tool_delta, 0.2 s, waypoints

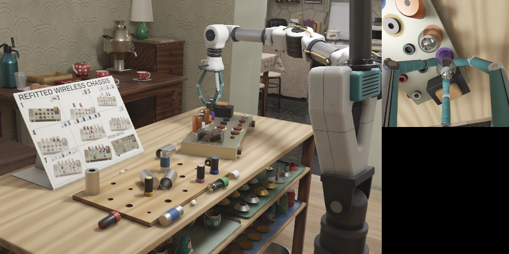R 101 428 1858, -1 100 6, -30 -6 95, 31, tips 0 -20 197, 18 13 198, -19 13 198. Base. Camera 548, 1 28 96, 100 -3 0

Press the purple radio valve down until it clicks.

R500500508501499500485t500529490i463477482m537475482 B500499500
